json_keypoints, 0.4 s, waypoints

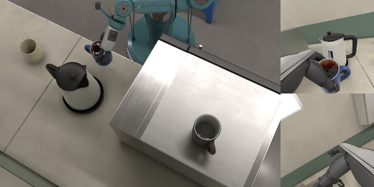R 505 -187 585, 45 81 -39, 85 -52 -11, 96, tips 15 -12 123, 21 106 124, 4 106 125. L 496 -19 151, 22 -44 -87, -90 -44 0, 72, tips 15 -3 126, 21 -89 126, 3 -90 125. Camera 904 479 1312, -26 -21 -94, -48 87 -6
{"right": {"points": [451.7, -283.6, 631.0, 456.2, -156.6, 590.7, 554.4, -217.0, 578.4], "thumb": [15.0, -12.0, 123.1], "index": [21.2, 105.6, 124.3], "middle": [4.0, 106.3, 125.3]}, "left": {"points": [469.9, 34.7, 255.6, 454.6, -38.9, 151.3, 537.3, 1.5, 151.3], "thumb": [14.8, -2.5, 126.1], "index": [20.6, -88.8, 125.6], "middle": [3.1, -90.4, 125.3]}}

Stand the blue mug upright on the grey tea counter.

{"right": {"points": [451.4, -283.7, 630.9, 455.8, -156.7, 590.7, 554.1, -217.0, 578.4]}, "left": {"points": [470.0, 18.6, 200.8, 459.3, -51.4, 96.5, 529.7, -19.6, 96.5], "thumb": [17.0, -33.3, 126.1], "index": [20.2, -61.6, 123.3], "middle": [3.9, -75.3, 123.3]}}
